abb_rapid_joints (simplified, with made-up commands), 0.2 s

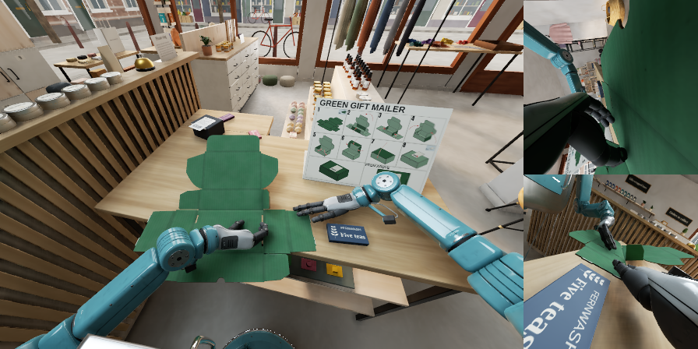R joints 57 34 -57 66 108 -74 -71, 491 -155 788, -21 22 -95, 5 98 21, 31, tips 55 104 75, 27 144 97, 3 155 100. L joints 2 31 -27 128 43 -40 -83, 425 81 835, 81 -17 -56, 15 99 -8, 48, tips 12 -15 124, 19 -77 124, 4 -80 125. Torso joints 269. Base. Head 8 45. Camera 163 11 1327, 70 10 -71, 14 -99 0
T_ROB_R: MoveAbsJ [56.9,34.0,-56.5,66.1,107.6,-74.2,-71.3], v10, fine, tool0;
T_ROB_R: g_MoveTo 30.6;
T_ROB_R: Set_thumb [55.2,103.9,74.5];
T_ROB_R: Set_index [26.7,143.8,96.7];
T_ROB_R: Set_middle [3.0,155.4,99.9];
T_ROB_L: MoveAbsJ [2.5,30.8,-26.5,127.5,43.3,-40.5,-83.5], v10, fine, tool0;
T_ROB_L: g_MoveTo 48.4;
T_ROB_L: Set_thumb [12.4,-15.0,124.0];
T_ROB_L: Set_index [19.4,-76.8,124.4];
T_ROB_L: Set_middle [4.0,-79.9,125.0];
Set_torso [269.3];
Set_base [0.0,0.0,0.0];
Set_head [8.0,44.9];

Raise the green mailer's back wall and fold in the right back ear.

T_ROB_R: MoveAbsJ [54.5,37.2,-55.8,71.0,107.6,-72.2,-69.2], v100, fine, tool0;
T_ROB_R: g_MoveTo 28.0;
T_ROB_R: Set_thumb [55.3,103.9,74.5];
T_ROB_R: Set_index [26.7,143.5,96.5];
T_ROB_R: Set_middle [4.3,153.2,102.1];
T_ROB_L: MoveAbsJ [6.4,34.5,-29.1,125.0,51.3,-39.6,-87.3], v80, fine, tool0;
T_ROB_L: g_MoveTo 51.2;
T_ROB_L: Set_thumb [15.3,-13.9,124.8];
T_ROB_L: Set_index [21.3,-81.2,125.0];
T_ROB_L: Set_middle [4.1,-79.3,125.1];
Set_base [-0.1,-0.1,0.0];
